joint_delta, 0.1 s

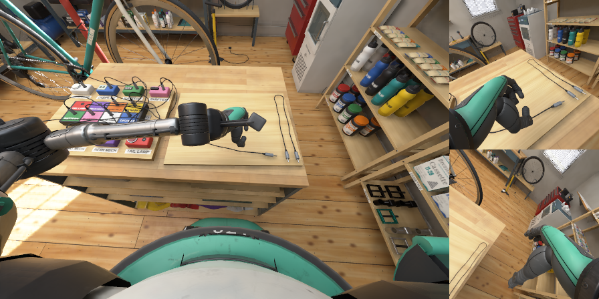R joints 108 50 -59 80 -108 98 -155, 573 -301 426, 0 0 -100, 100 0 0, 96, tips 15 -12 123, 21 106 124, 4 106 125, -13 107 122, -28 104 102. L joints 65 41 -79 133 28 -70 88, 390 -43 101, 1 -39 -92, -98 19 -9, 10, tips 17 -29 106, 18 -64 108, 6 -43 74, -10 -40 66, -21 -39 60. Torso joints 251. Base. Head 3 53. Camera 123 4 468, 51 3 -86, 5 -100 -1

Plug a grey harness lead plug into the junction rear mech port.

L448416483451431474592499t500500500i500500500m500500500r500500500l500500500 B500500500
